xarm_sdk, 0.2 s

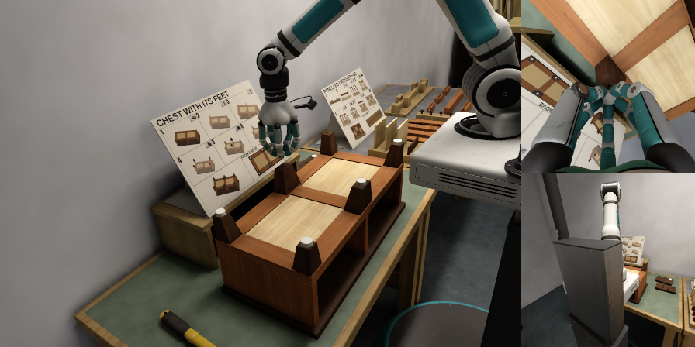R 508 257 1028, 0 0 -100, 0 100 0, 19, tips 0 -17 146, 18 -6 147, 11 15 147, -10 14 146, -16 -5 147. Base. Camera -118 988 1457, 62 -64 -46, -75 -65 -11
arm.set_servo_cartesian([507.9, 256.6, 1027.8, -179.7, 0.0, 179.8])
arm.set_gripper_position(101)
arm.move_thumb(0.0, -17.0, 146.5)
arm.move_index(17.9, -5.6, 146.8)
arm.move_middle(10.7, 14.7, 146.5)
arm.move_ring(-10.0, 13.9, 146.4)
arm.move_little(-15.5, -4.9, 147.0)
base.move(0.0, 0.0, 0.0)

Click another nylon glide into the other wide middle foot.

arm.set_servo_cartesian([507.5, 256.6, 1025.3, -179.6, 0.1, 179.7])
arm.set_gripper_position(22)
arm.move_thumb(0.0, -13.6, 145.2)
arm.move_index(13.0, -3.8, 144.6)
arm.move_middle(6.7, 8.9, 143.1)
arm.move_ring(-7.4, 9.9, 144.6)
arm.move_little(-10.9, -3.3, 144.7)
base.move(0.1, 0.0, 0.0)
